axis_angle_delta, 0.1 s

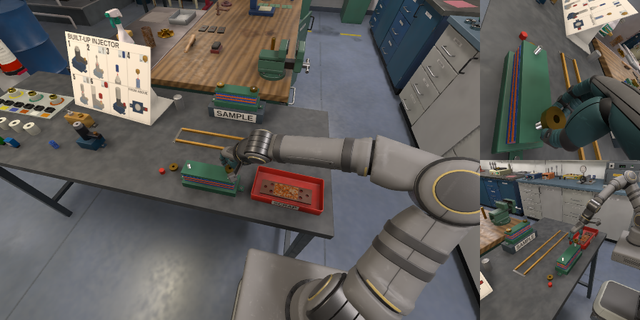R 374 291 115, 0 0 -100, 61 79 0, 25, tips 13 21 104, 18 59 105, 3 58 105. Base. Head 13 52. Camera 13 176 646, 60 14 -79, 23 -97 0

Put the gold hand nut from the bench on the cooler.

position: 0.0 0.0 -0.7; rotation: 0.87 -0.50 -0.02 0.6; gripper: 1.0; thumb: 0.1 1.3 -0.3; index: 0.0 -0.9 -0.2; middle: 0.0 -0.4 -0.1
base: 0.0 0.0 0.0
head: 0.2 0.1
